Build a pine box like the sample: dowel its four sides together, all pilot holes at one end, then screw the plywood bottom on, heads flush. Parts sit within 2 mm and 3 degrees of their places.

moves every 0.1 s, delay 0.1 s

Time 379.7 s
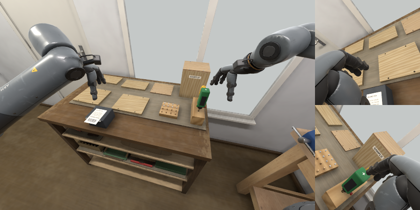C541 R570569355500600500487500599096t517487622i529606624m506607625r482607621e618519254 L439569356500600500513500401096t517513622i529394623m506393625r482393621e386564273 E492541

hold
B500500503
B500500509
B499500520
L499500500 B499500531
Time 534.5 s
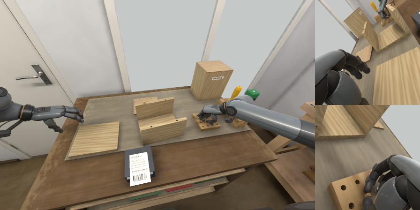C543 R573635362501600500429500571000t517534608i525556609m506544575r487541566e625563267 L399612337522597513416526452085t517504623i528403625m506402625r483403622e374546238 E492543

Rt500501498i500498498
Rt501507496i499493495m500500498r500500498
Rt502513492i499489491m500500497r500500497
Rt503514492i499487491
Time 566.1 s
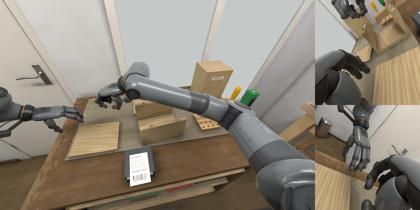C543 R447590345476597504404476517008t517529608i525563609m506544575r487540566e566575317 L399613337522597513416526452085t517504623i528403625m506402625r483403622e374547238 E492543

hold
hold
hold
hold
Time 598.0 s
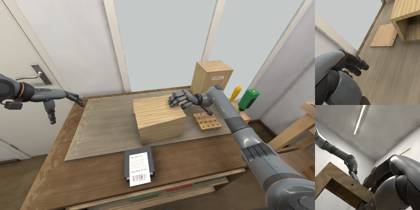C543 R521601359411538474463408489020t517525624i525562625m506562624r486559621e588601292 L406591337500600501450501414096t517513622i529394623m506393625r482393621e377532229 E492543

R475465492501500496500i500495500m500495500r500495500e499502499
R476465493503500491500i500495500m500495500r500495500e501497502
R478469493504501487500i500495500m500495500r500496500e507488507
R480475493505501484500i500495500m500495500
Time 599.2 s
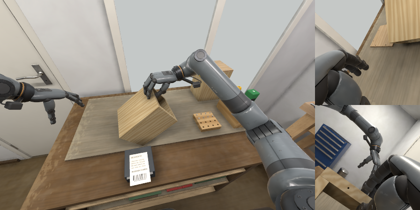C543 R493579351449585485419447476012t516525624i524553624m506554623r487552622e591584304 L406591337500600501450501414096t517513622i529394623m506393625r482393621e377532230 E492543

R485504496505501479500i498473485m500486494r501490495e491472517
R486505497505501478500
R487507498505502476500
R487509499505503476500
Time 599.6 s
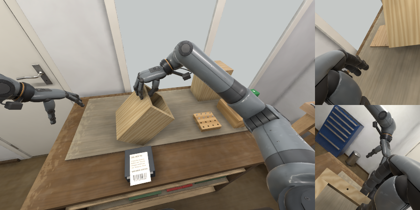C543 R486577349470595493409469473015t516523624i524553624m506555623r487553622e587574311 L406591338500600501450501414096t517513622i529394623m506393625r482393621e377532230 E492543

R487511501504504476500
R487514503504506475500t508554472i498474485r501491496
R486517506503509476500
R487520510502512477500
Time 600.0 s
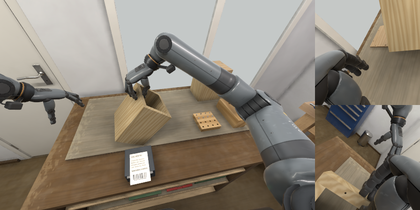C543 R480577349494600501403494477019t514518624i524552624m506556624r487554622e579564318 L406591338500600501450501414096t517513622i529394623m506393625r482393621e377532231 E492543

R489523514500515479500
R493526517499517481500
R498528520499519484500
R502529522498521486500t510560475i498479488m500486495r501492496
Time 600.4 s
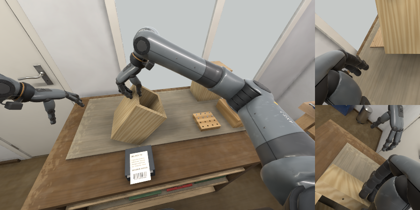C542 R474576351512599503401512496022t512513624i524549623m506555623r487554622e569557322 L406591338500600501450501414096t517513622i529394623m506393625r482393621e377532232 E492543

R500503507499499500500t510558479i499483491m500488496r501493497
R499503508499500500500t509556482i499487493m500491497r500495498
Rt508549484m500488494
Rt509548483m500488494
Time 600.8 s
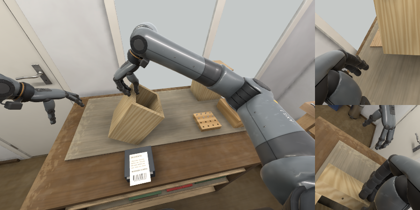C543 R472574351512599502401511504019t512516624i524549623m506556625r487554621e568555320 L406591337500600501450501414096t517513622i529394623m506393625r482393621e377532230 E492543

hold
L499502502
R503508506
R503507505
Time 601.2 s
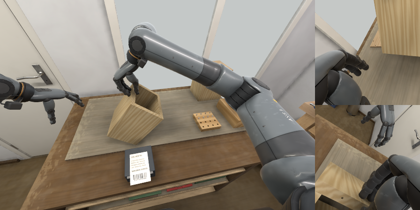C543 R472574351513599502401513505019t513517624i524549623m506556624r487553621e568555321 L406591338500600501450501414096t517513622i529394623m506393625r482393621e377532231 E492543

R503507504 L501501502
R503506503
R503505503
R503504503
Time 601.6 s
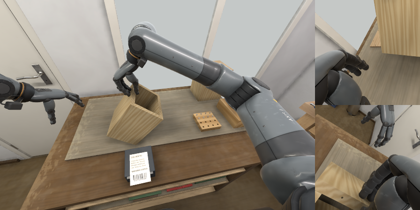C543 R472574351513599502401513505019t513517624i524550623m506556624r487553621e568555321 L406591337500600501450501414096t517513622i529394623m506393625r482393621e377532230 E492543

R502503502
hold
R501508502t505530488i499490495m500491496
Rt505517494i499493498m500494498 L499502503
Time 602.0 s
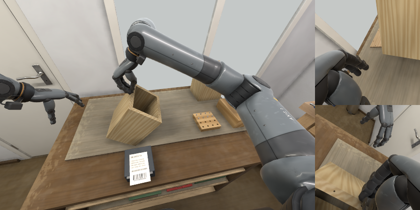C543 R472572351514599502401514506000t515539620i523545621m506551623r487549620e567553321 L406591338500600501450501414096t517513622i529394623m506393625r482393621e377532231 E492543

Rt504512497i500496499m500495499r500499500
Rt504507498i500498499m500497499r500501500
Rt503503500i500501500m500499500r500502501
Rt503498501i500503501m500501500 L499501502
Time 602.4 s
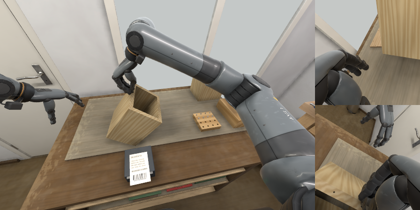C543 R472572351515599502401515506000t514539621i523546622m506550623r487549620e567553321 L406591338500600501450501414096t517513622i529394623m506393625r482393621e377532231 E492543

Rr500502501
hold
L500501502
R500511501 L497500501
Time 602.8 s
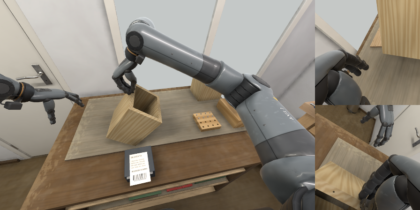C543 R473572351515599502401515506000t515537621i524549623m506551623r487551621e567553321 L406591337500600501450501414096t517513622i529394623m506393625r482393621e377532230 E492543

R498512501499500498500 L492500499
R494512501499500497500 L485499497
R491513501499500496500 L479498495
R488513501498499495500 L475497494
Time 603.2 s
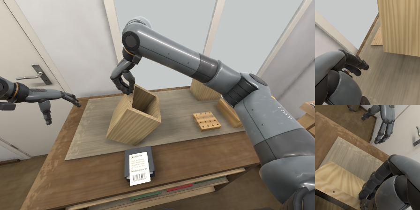C543 R471572351518598502402518507000t515537621i524549623m506551623r487551621e564552321 L401590336500600501450501414096t517513622i529394623m506393625r482393621e377531229 E492543

R487513500498499494500 L474497493
R487514501499500494500 L475498494
R489514501499500494500 L480498496
R493513501 L488499498
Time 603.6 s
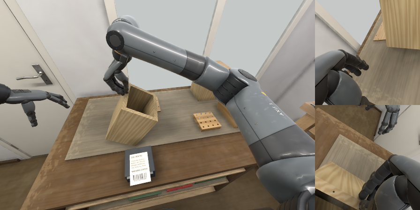C543 R465573350526597503403525507000t515534622i524549623m506551623r487551621e557549322 L391589333501600501450501414096t517513622i529394623m506393625r482393621e379528225 E492543

Rt502503500 L495500500
hold
hold
hold
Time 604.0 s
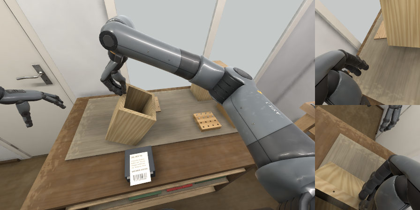C543 R464573350528596503404527506000t515534622i524549623m506551623r487551621e553548322 L389589332500600501450501414096t517513622i529394623m506393625r482393621e379528225 E492543

hold
hold
L501501503
L501501504
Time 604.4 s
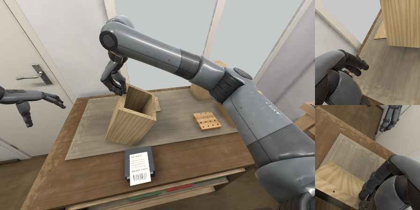C543 R464573350527596503404527506000t515533622i524549623m506551623r487551621e553548322 L389589332500600501450501414096t517513622i529394623m506393625r482393621e379528225 E492543

hold
L500501502
hold
R503512502t501503500
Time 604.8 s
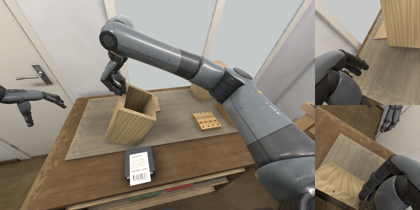C543 R464573350527596503404527506000t515533622i524549623m506551623r487551621e553548322 L389589333500600501450501414096t517513622i529394623m506393625r482393621e379528225 E492543

R502511503t500501500
R501510503498500500500t500499500i500501500m500501500
R499511503498499501500t500499500i500502500m500502500r500502500
R497512502498499503500t500498500i500503500m500503500r500503500
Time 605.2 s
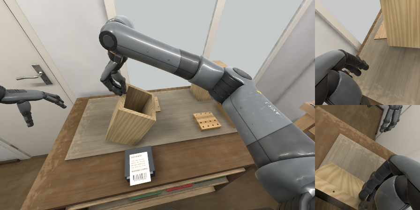C543 R463573350527596503404527506002t515531623i524549623m506551622r487551621e553548322 L389589333500600501450501414096t517513622i529394623m506393625r482393621e379528225 E492543

R495512502498499503500t500498500i500503500m500503500r500504500
R493513501498499503500t501496500i501510501m500510501r499509500
R491514501499499503500t502488501i502522501m500516502r499512500
R489515501499499503500t503483500i503527500m500524501r499516500
